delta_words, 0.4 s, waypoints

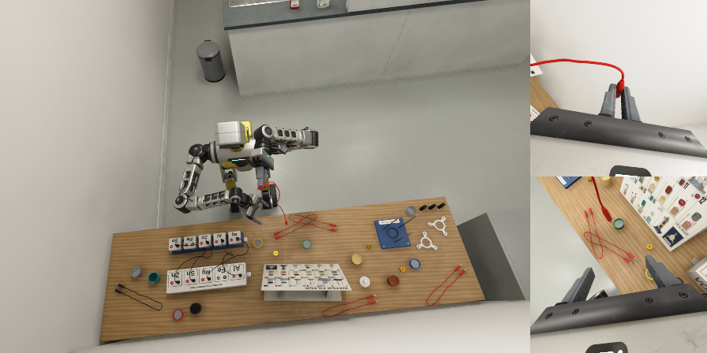R -84 1422 437, 59 78 -23, -37 0 -93, 90. L -61 947 404, -3 7 -100, -38 -92 -6, 11. Base. Camera 2467, -5 91 42, 100 5 0

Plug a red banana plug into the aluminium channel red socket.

R right 10 down 2 away 8 ccw 2 tipright 1 L right 0 close 11 B500500499
